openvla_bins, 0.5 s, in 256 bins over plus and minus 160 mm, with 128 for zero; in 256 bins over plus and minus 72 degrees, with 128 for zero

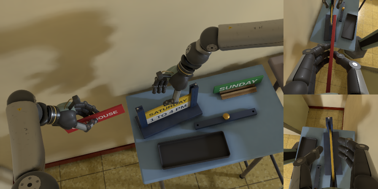R 81 6 1093, -43 60 67, -38 -80 47, 41, tips 0 -30 145, 23 27 147, 0 28 146, -23 28 147. L -175 83 1021, 69 12 72, 36 80 -47, 2, tips 0 12 144, 23 -8 146, 0 -8 147, -23 -8 146. Camera 1187, -11 -46 -88

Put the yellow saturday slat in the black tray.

133 151 173 128 128 128 48 128 133 128 128 123 128 128 123 128 128 123 128 128 128 128 128 128 128 0 128 128 128 128 128 128 128 128 128 128 128 128
